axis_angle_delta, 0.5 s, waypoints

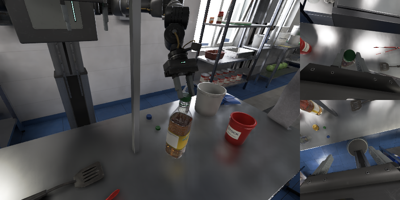R 448 90 473, 0 0 -100, 0 -100 0, 110. L 725 337 290, 64 -10 -77, -15 -99 0, 35. Camera 1050 5 533, -74 43 -52, 48 88 5

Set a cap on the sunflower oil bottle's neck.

right position: 0.0 0.0 0.0
left position: 0.0 0.0 -0.7; gripper: 0.0
